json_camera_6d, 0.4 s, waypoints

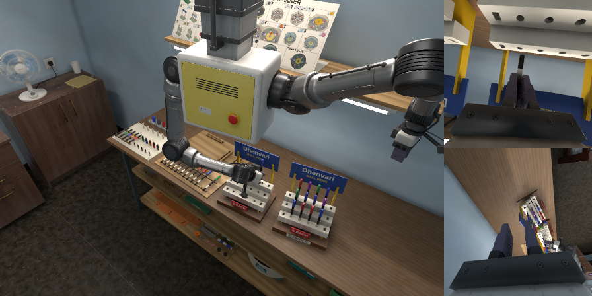R 607 23 973, 1 77 63, -74 43 -52, 24. L 181 128 1371, 57 9 82, -72 -43 55, 8. Base. Camera 1171, -1 -78 -63
{"right": {"position": [0.607, 0.023, 0.973], "rotation": [0.675, 0.463, -0.575, -0.738, 0.432, -0.518], "gripper": 0.024}, "left": {"position": [0.181, 0.128, 1.371], "rotation": [-0.407, 0.896, 0.178, -0.717, -0.434, 0.545], "gripper": 0.008}, "base": [0.000, 0.000, 0.000]}

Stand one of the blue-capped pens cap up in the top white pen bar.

{"right": {"position": [0.607, 0.023, 0.973], "rotation": [0.675, 0.464, -0.574, -0.738, 0.432, -0.518], "gripper": 0.024}, "left": {"position": [0.196, 0.133, 1.382], "rotation": [-0.397, 0.897, 0.196, -0.716, -0.436, 0.546], "gripper": 0.006}, "base": [0.000, 0.000, 0.000]}
